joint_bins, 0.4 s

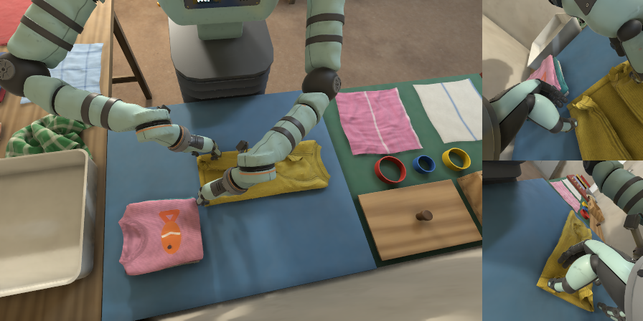R joints 49 56 -62 116 88 -57 -2, 389 -97 39, -1 0 -100, 18 98 0, 33, tips 13 17 104, 18 62 105, 3 62 105. L joints 59 9 -42 67 82 -77 -10, 516 -86 41, -1 0 -100, -19 98 0, 33, tips 13 -16 104, 18 -62 106, 3 -62 105. Torso joints 240. Base. Camera 681 -76 681, -37 11 -92, 16 98 6

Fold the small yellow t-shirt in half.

125 125 127 124 125 130 124 104 128 128 128 128 128 128 128 128 128 126 126 127 125 125 132 124 104 128 128 128 128 128 128 128 128 128 128 128 128 128
